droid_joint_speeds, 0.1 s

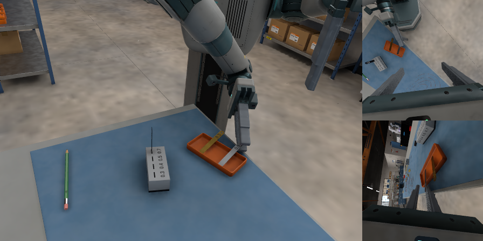R joints 103 -15 -131 125 31 -105 58, 550 91 29, 94 9 -34, -34 -3 -94, 22. L joints 120 32 -103 80 114 -98 47, 656 220 270, 0 0 -100, 0 100 0, 128. Torso joints 620. Camera 1092 -27 468, -81 -7 -59, -14 99 8

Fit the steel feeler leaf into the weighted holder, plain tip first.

[0.00, 0.00, 0.00, 0.00, 0.00, 0.00, 0.00, 1.00, 0.00, 0.00, 0.00, 0.00, 0.00, 0.00, 0.00, 0.00, 0.000]
